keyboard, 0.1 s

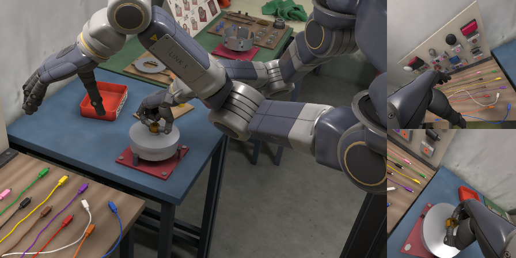R -35 712 977, 0 100 -1, -85 0 52, 10, tips 17 29 106, 18 65 107, 6 43 74, -10 40 66, -22 39 59. L -184 466 692, 0 100 0, 100 0 -8, 96, tips 15 12 123, 21 -106 124, 4 -106 125, -13 -107 122, -28 -104 102. Base. Camera 803, 6 58 81, 100 -9 0

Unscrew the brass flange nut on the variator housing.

R> q4 x3 thumb 0 3 -2 index 2 -8 -2 middle 0 0 -2 ring 0 -1 -1
